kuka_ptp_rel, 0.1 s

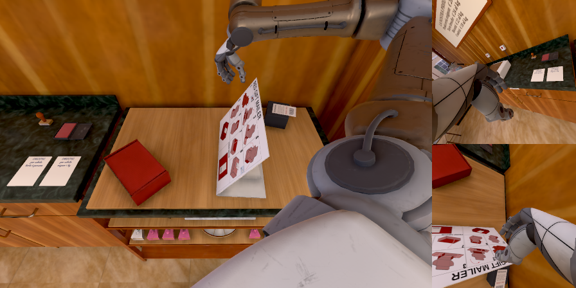R joints 66 94 -65 120 78 -73 27, 559 -473 361, -25 -32 -91, 93 19 -32, 39, tips 14 23 134, 25 78 135, 6 79 136, -11 79 131. L joints 6 88 -1 132 53 -63 57, 563 450 401, 21 1 -98, -97 -8 -21, 50, tips 13 -18 134, 25 -84 135, 7 -84 135, -11 -84 131. Torso joints 917. Base. Head -38 49. Camera 116 -47 725, 52 -40 -76, -61 -79 0

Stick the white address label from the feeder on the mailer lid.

R: PTP_REL {A1 -0.30, A2 0.39, A3 -0.08, A4 -1.59, A5 0.17, A6 -1.50, A7 3.90}
R: GRIP(39.3)
